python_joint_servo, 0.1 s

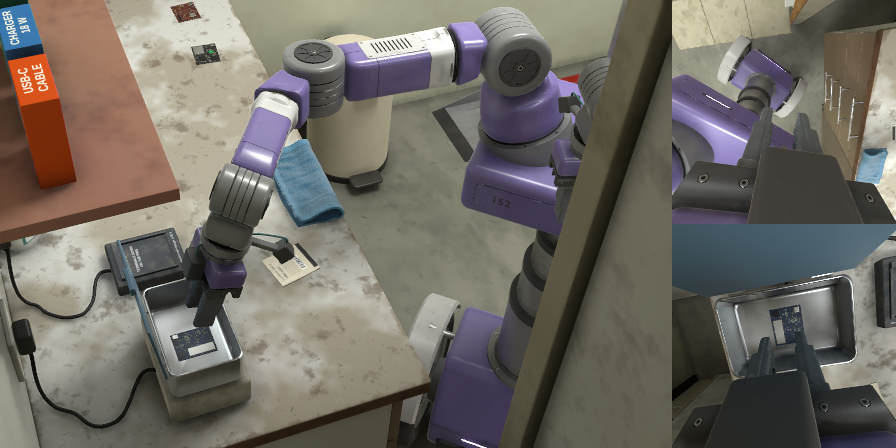R joints 56 72 86 69 73 -87 -123, 575 -456 980, 21 -22 -95, -73 -68 0, 27. L joints -25 15 20 130 -24 53 87, 262 0 1077, 0 0 -100, 42 -91 0, 27. Torso joints 269. Camera 1368 25 2164, -64 -23 -74, -37 93 4
right.servo_j([0.977, 1.262, 1.505, 1.200, 1.277, -1.526, -2.142])
right.gripper.move(0.027)
left.servo_j([-0.428, 0.258, 0.354, 2.269, -0.421, 0.928, 1.521])
left.gripper.move(0.027)
torso.move(0.269)

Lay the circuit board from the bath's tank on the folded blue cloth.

right.servo_j([0.933, 1.307, 1.466, 1.111, 1.259, -1.482, -2.173])
left.servo_j([-0.429, 0.258, 0.354, 2.269, -0.421, 0.928, 1.522])
